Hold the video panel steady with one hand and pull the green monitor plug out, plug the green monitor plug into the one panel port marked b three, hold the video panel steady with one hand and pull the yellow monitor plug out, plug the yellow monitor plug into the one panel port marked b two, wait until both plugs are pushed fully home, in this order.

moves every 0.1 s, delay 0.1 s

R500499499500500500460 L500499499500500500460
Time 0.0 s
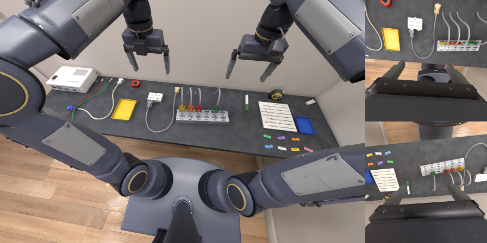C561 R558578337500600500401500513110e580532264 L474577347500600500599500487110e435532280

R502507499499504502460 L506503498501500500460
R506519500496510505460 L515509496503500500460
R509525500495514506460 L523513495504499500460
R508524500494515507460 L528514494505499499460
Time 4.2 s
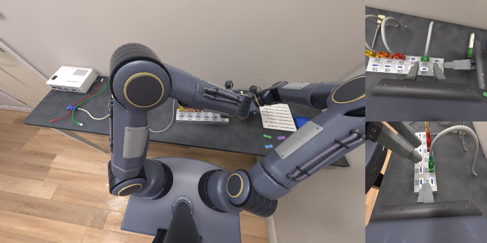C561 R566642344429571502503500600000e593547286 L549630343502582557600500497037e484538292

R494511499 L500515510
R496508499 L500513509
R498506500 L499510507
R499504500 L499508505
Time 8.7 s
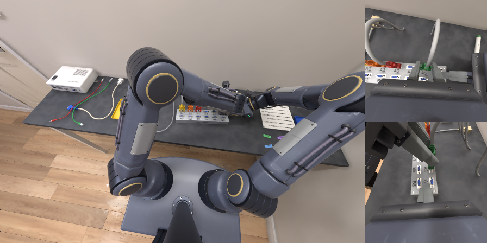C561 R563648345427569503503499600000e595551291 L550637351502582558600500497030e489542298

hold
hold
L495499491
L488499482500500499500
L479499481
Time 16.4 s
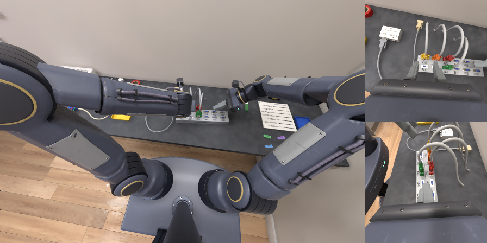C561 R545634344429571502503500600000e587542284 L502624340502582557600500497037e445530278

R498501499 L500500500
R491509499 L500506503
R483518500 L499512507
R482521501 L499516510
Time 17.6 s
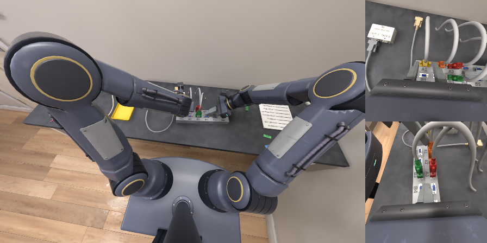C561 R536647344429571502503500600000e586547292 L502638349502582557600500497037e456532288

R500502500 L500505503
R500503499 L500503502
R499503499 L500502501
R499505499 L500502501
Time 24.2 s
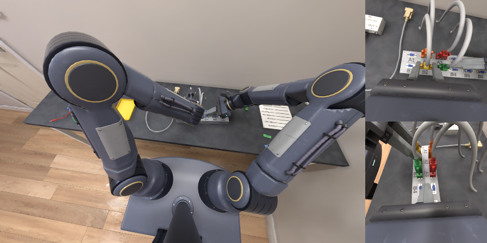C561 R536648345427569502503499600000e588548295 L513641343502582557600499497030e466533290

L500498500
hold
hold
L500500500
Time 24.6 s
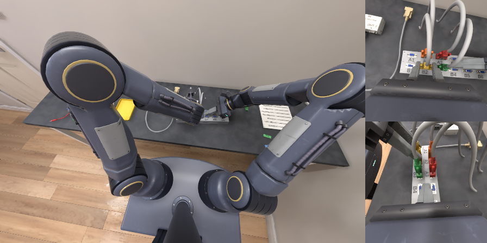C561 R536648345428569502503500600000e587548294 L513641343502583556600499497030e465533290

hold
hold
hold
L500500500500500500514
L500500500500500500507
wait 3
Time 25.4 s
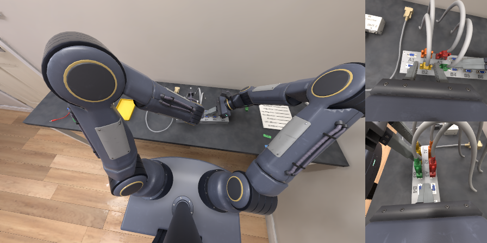C561 R536648345428569502503500600000e587548294 L513641343502582557600499497043e465533290

hold
R500510499 L499497498
R500504499 L499490494
R501495498 L500483489
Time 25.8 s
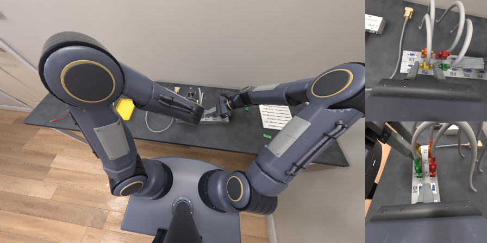C561 R536648345428569502503500600000e587548294 L513640342502582557600499497037e465532290

R503485498 L499478485501500500500
R508476498 L498474481
R516474498 L498470477
R519478498 L499472479
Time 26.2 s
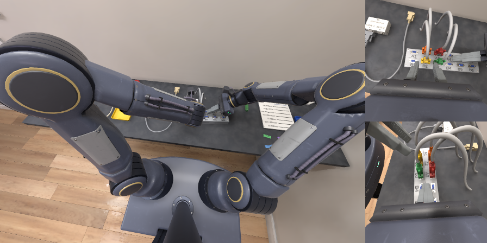C561 R538641344429570502503500600000e586545289 L513630335503582557600499497037e457530283

R511488499 L499485489
hold
hold
hold
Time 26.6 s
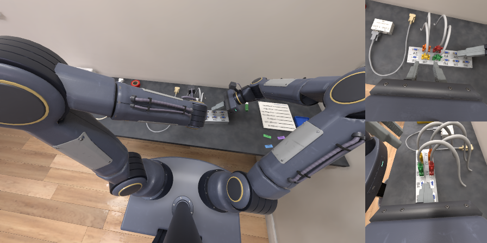C561 R543637344429571502503500600000e587542285 L513624331503582557600499497037e451529279

R512488498500500500540 L494487494500500500540
R525475497500500500540 L488473489500500500540
R530469496501501500540 L486466486500500500540
R530468496500500500540 L486465486500500500540
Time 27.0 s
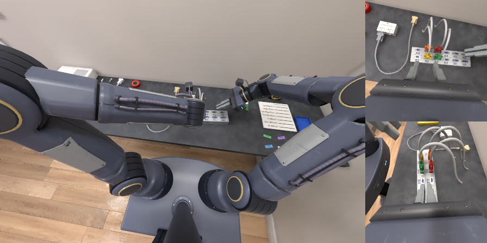C561 R550630344429571502503500600012e588541282 L510616328503582557600499497037e445529276

R526473497500500500540 L488470488500500500540
R522478498500500500540 L490476490500500500540
R512487498500500500540 L494486494500500500540
R504496499500500500540 L498496498500500500529
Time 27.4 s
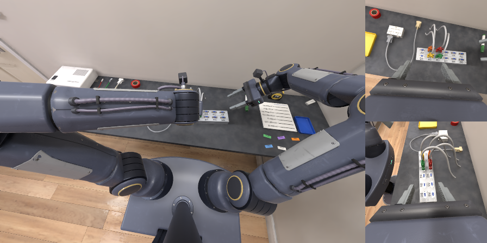C561 R561619343429571503504500600070e589539275 L505604324503582557600498497088e433531269

R500500499500500500533
hold
hold
hold
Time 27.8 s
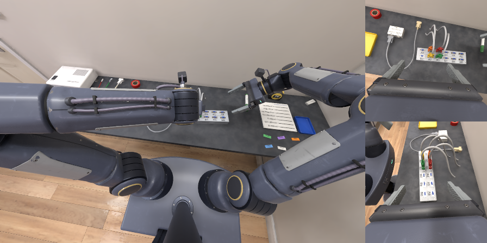C561 R561619343429571503504500600110e589539275 L505604324503582557600499497110e432531269

hold
hold
hold
L499499498
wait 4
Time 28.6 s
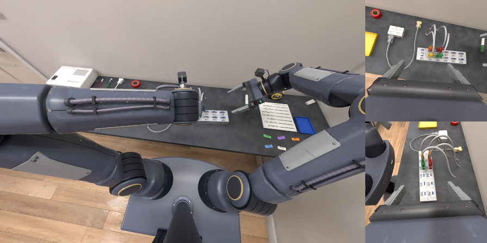C561 R561619343429571503504500600110e589539275 L505604324503582557600499497110e432531268

hold
hold
hold
hold
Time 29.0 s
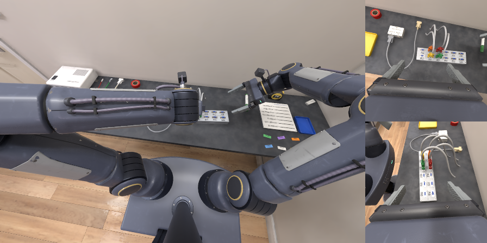C561 R561619343429571503504500600110e589539275 L505604324503582557600499497110e432531268

hold
hold
hold
hold
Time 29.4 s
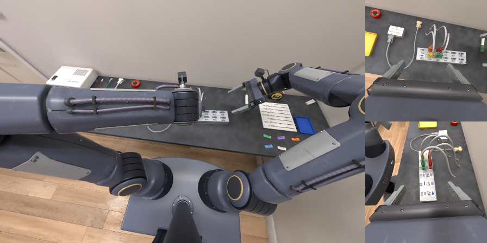C561 R561619343429571503504500600110e589539275 L505604324503582557600499497110e432531268

hold
hold
hold
hold
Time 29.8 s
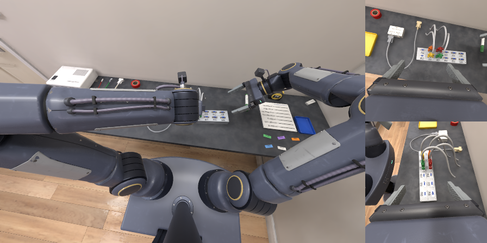C561 R561619343429571503504500600110e589539275 L505604324503582557600499497110e432531268

done
